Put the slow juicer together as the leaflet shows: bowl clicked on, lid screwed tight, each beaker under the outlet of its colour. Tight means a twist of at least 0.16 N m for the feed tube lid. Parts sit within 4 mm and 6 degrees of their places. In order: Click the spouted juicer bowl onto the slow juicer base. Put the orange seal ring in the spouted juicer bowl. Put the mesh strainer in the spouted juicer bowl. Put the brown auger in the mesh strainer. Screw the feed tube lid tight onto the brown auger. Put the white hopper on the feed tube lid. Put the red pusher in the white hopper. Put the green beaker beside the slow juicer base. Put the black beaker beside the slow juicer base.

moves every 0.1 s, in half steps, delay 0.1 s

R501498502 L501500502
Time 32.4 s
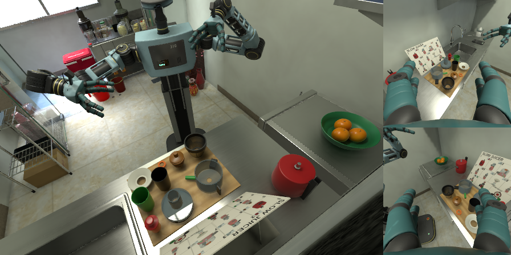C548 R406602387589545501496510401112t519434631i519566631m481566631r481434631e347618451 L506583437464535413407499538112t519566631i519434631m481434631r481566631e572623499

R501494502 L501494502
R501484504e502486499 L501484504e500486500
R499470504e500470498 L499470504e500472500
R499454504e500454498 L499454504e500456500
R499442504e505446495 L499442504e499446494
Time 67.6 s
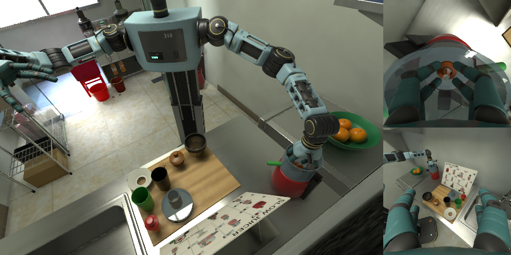C548 R376568361584545471462510408112t519434631i519566631m481566631r481434631e341584441 L585666344500600500405500531020t518518631i519482631m481482631r481518631e574599419

L498418504
L498416502
L498436502t500499500
L500462504
hold
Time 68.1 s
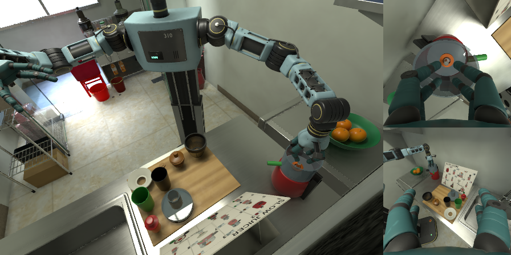C548 R376568361584545471462510408112t519434631i519566631m481566631r481434631e341584441 L585650344500600499405500531021t519518631i519482631m481482631r481518631e576595420

hold
hold
hold
L476494501496498500500t499512500i500489500m500489500r500512500
L450490502492496499500t499524500i500477500m500477500r500524500
L414484502486494498500t500534500i500467500m500466500r500534500
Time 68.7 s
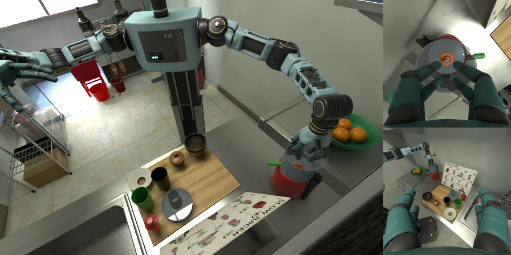C548 R376568361584545471462510408112t519434631i519566631m481566631r481434631e341584441 L584649344500600499405500531023t519520631i519480631m481480631r481519631e576595421

L388480503480490498500t500537500i500461500m500461500r500539500
L367478503476488499500t500532496i500464496m500464496r500535496
L362478504472486499500t500521495i500476495r500524495
L360480506470484499500t500510496
L360484506468484502500m500495498e498506498
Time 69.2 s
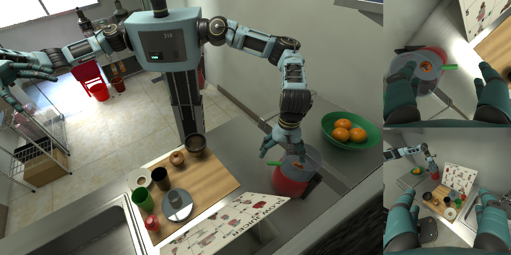C548 R376568361584545471463510408112t519434631i519566631m481566631r481434631e341584441 L557645343504598482403508522112t518570629i519431629m481431629r481569629e579594426

L360486506466484504500
L360490506464484504500
L360496510464484504500
L361502514466484504500
L361508516468486504500
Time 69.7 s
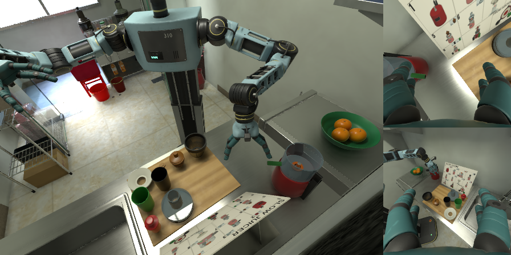C548 R376568361584545471462510408112t519434631i519566631m481566631r481434631e341584441 L527643343507590458401511507112t518572628i519428628m481428628r481572628e575601421

L361514520468488504500
L366524527470488505500
L371534537472488505500e422570469
L381548548474490505500e420576485
L392558560476492505500e417590513
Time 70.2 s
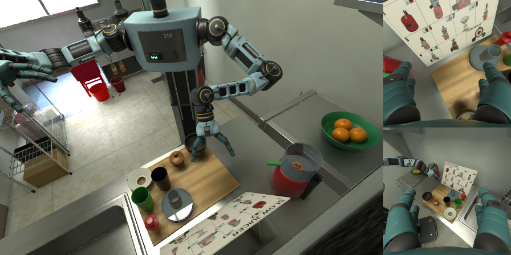C548 R376568361584545471462510408112t519434631i519566631m481566631r481434631e341584441 L497648348510579440401508494112t518572628i519428628m481428628r481572628e558617413

L412568578478492504500e425602551
L432570594481492506500e437602582
L456568612483494506500e458590605
L475562622484494504500e474574624
L493548630488496503500e487554636
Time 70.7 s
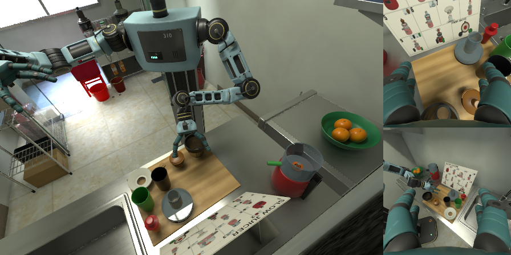C548 R375568361584545471463510408112t519434631i519566631m481566631r481434631e341584441 L480662366511570430401503488112t518572628i519428628m481428628r481572628e546637431

L503534634490496501500e496536645
L509516636490496501500e503520649
L515502631492496501500e506504644
L515498599494498501500e509494612
L515502563496498498500e508488574
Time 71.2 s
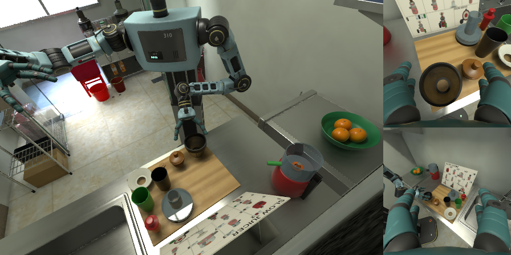C548 R376568361584545471463510408112t519434631i519566631m481566631r481434631e341584441 L480667395511565425401499484112t518572628i519428628m481428628r481572628e546641462

L511506529e506492536
hold
L504502502500500500500
hold
hold
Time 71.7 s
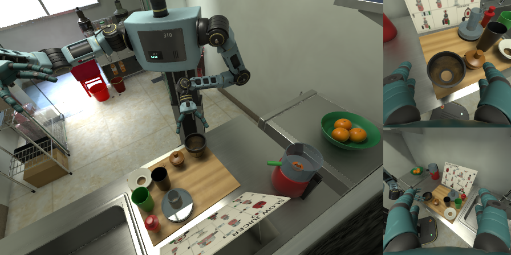C548 R376568361584545471463510408112t519434631i519566631m481566631r481434631e341584441 L481668400512564424401500484112t518572628i519428628m481428628r481572628e547640466

hold
hold
L504500502
L506500501
hold
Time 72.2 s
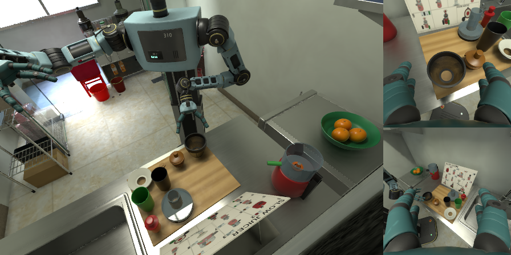C548 R376568361584545471462510408112t519434631i519566631m481566631r481434631e341584441 L482668400512564424401500484112t518572628i519428628m481428628r481572628e547640466

hold
hold
L504512485e494502505
L507526469e487504512
L509538455e482506516
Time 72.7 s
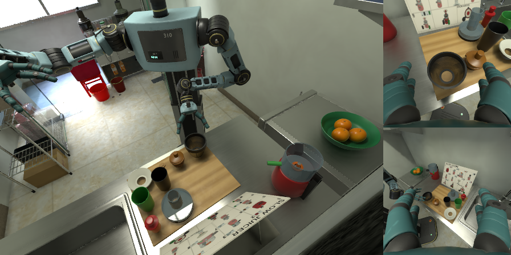C548 R376568361584545471462510408112t519434631i519566631m481566631r481434631e341584441 L482669399512564424401500484112t518572628i519428628m481428628r481572628e548640466

L509540453e478506517
L509536457498500500500e476506517
L508530467e478504517
L506518479e483502512
L505508491500500500500
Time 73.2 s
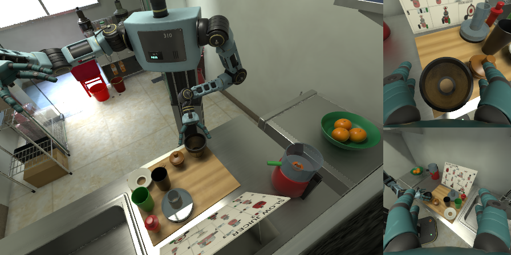C548 R376568361584545471462510408112t519434631i519566631m481566631r481434631e341584441 L484677389513564424401500484112t518572628i519428628m481428628r481572628e542641470

hold
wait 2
Lt500495503i500505503m500507503r500493503
Lt500489503i500511503m500513503r500487503
Lt500488503i500511503m500513503
Lt500489501i500510501m500510501r500489501
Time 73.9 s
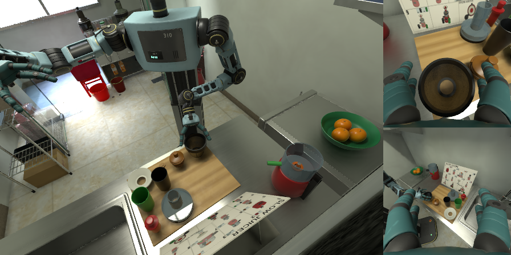C548 R376568361584545471463510408112t519434631i519566631m481566631r481434631e341584441 L484677389513564424401500484112t518565630i519434630m481435630r481565630e542641471

Lt500494501i500505501m500503501r500497501
Lt500497501i500507502m500509503r500490503
Lt500493503i500515504m500518505r500481505
Lt500487503i500524504m500529505r500471505
Lt500488502i500521502
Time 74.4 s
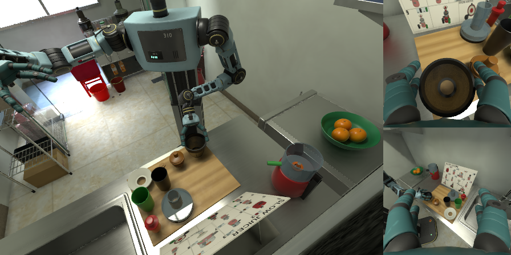C548 R375568361584545471462510408112t519434631i519566631m481566631r481434631e341584441 L484677389513564424401500484089t518554633i519448633m481438631r481562631e542641471

Lt500492501i500515501r500472504
Lm500528504
hold
Lt500511497i500482496m500510500r500490500
Lt500509497m500512500r500488500
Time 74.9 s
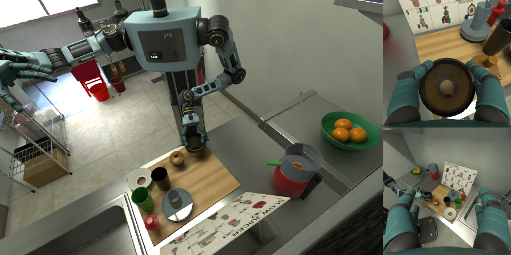C548 R376568361584545471462510408112t519434631i519566631m481566631r481434631e341584441 L484677389513564424401500484061t518543635i519466635m481438631r481561631e542641471

L502496502t500507497m500514499r500486499
L504478498i500493498m500516500r500484500
L509456489m500518501r500482501
L524440461m500519502r500480502
L539432433500498500500m500521503r500478503
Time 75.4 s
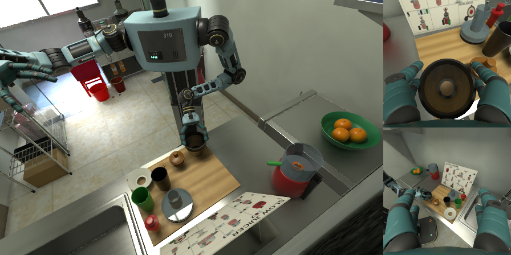C548 R376568361584545471463510408112t519434631i519566631m481566631r481434631e341584441 L484673387513564424401500484088t518552631i519448631m481439628r481562628e542642470

L557434415m500522503r500476503e512506446
L568436410500496500500m500524504r500475504e520502441
L579436415498496500500m500526504r500473504e528496445
L584436420498496500500m500528504r500471504e529492450
L589434430498496500500m500529504r500469504e533488456
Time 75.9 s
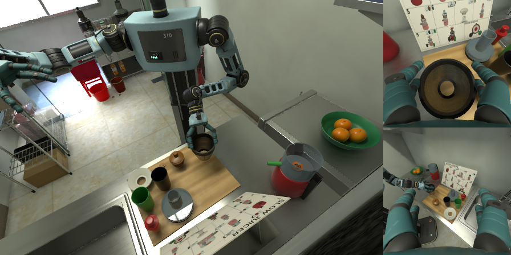C548 R376568361584545471462510408112t519434631i519566631m481566631r481434631e341584441 L498659369514564425402500482088t518552631i519448631m481440628r481561628e547642459

L594432437500496500500m500531503r500467503e535484458
L596432445500496500500m500533503r500465503e536480462
L599430449500494500500m500534502r500464502e536478466
L602430454m500536502r500462502e537474470
L604430458498494500500m500538502r500461502e537474474
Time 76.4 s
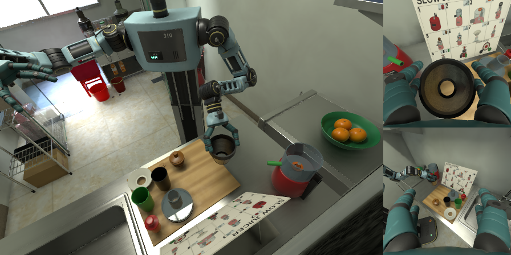C548 R376568361584545471462510408112t519434631i519566631m481566631r481434631e341584441 L518644355516565426402500479088t518552631i519448631m481439629r481561629e555637451

L607432464m500539501r500459501e538472480
L609432470498494498500m500541501r500457501e534472480
L612432473500494498500m500542501r500456500e532474484
L612434477500494498500m500544501r500454500e530474484
L615438481m500546500r500453499e529474489
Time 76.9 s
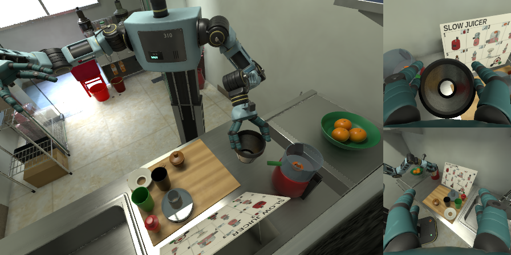C548 R376568361584545471462510408112t519434631i519566631m481566631r481434631e341584441 L542630347518565426403500476088t518552631i519448631m481439629r481561629e563631447

L617442485498496498500m500547499r500451498e527474491
L621448488498494500500m500549499r500450498e525476493
L624458490m500550498r500449498e521478494
L624480490500494498500m500551497r500449497e516482500
L620504490e511490507
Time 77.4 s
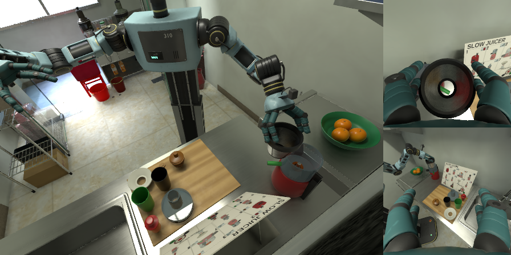C548 R376568361584545471462510408112t519434631i519566631m481566631r481434631e341584441 L568619343520564426404499473088t518552631i519448631m481440629r481560629e568626447

L600542493500496498500e498504516
L572570494e488516521
L540576497e482520522
L518562500e486516518
L504538504500498498500
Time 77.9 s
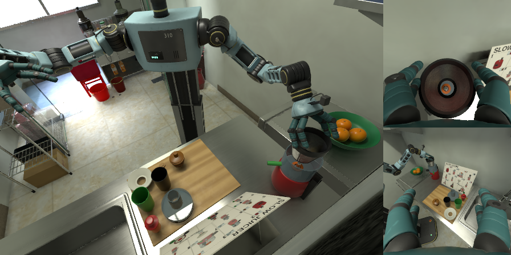C548 R376568361584545471462510408112t519434631i519566631m481566631r481434631e341584441 L586629341521564427404500472088t518552631i519448631m481440629r481560629e566628450

L498516504
hold
hold
hold
hold
hold
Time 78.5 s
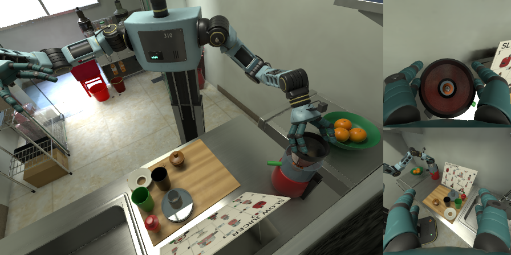C548 R376568361584545471462510408112t519434631i519566631m481566631r481434631e341584441 L586633341523564427404500471088t518552631i519448631m481440629r481560629e566629451

L498498502
L496496502
hold
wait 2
L498516504498500500500
L498532502
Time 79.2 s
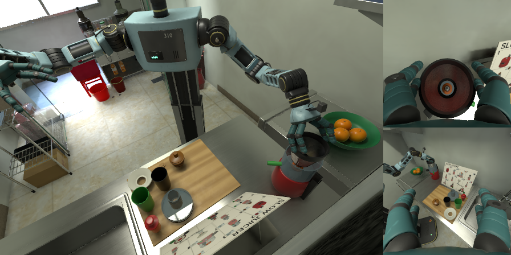C548 R376568361584545471462510408112t519434631i519566631m481566631r481434631e341584441 L586632341523564427404500471088t518552631i519448631m481440629r481560629e565629451

L498550502498500500500
L500552502
L500546504
L500534504
L500524504
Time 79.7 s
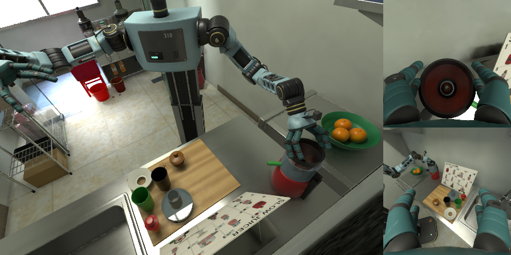C548 R376568361584545471462510408112t519434631i519566631m481566631r481434631e341584441 L585643341522563426404500471088t518552631i519448631m481440629r481560629e562632454

L500520502
hold
hold
hold
hold
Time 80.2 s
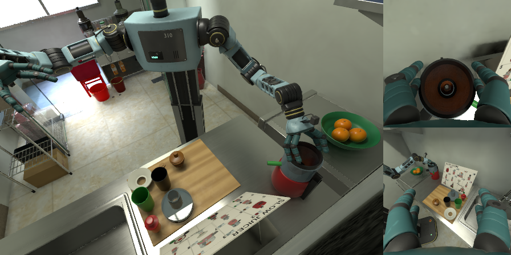C548 R376568361584545471462510408112t519434631i519566631m481566631r481434631e341584441 L586646341523563426404500471088t518552631i519448631m481440629r481560629e561633455

Lt500513500i500486500m500539507r500460507
Lt500519497i500481497m500531508r500469508
Lm500528508r500471508
Lm500527506r500473506
Lm500525505r500475505
L502504500m500523505r500477505
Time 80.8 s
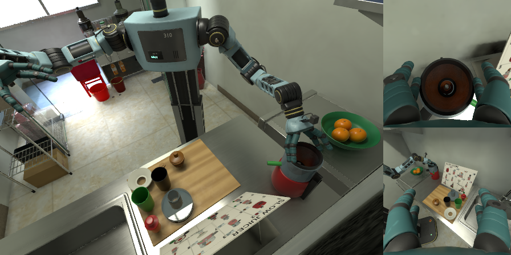C548 R376568361584545471462510408112t519434631i519566631m481566631r481434631e341584441 L585645341523563426404500471112t518571628i519430629m481438633r481562633e561633454

L501498506m500521504r500479504
L496484517m500520504r500481504e506496513
L493470529m500518504r500483504
L490454539m500516503r500485503
L488456538m500514503r500488502
